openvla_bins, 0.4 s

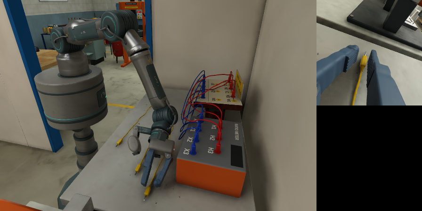R -36 238 619, -25 79 -56, -97 -16 20, 23. Base. Camera 532, -2 -89 -46

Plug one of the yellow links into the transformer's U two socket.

127 133 132 135 137 118 66 128 128 128
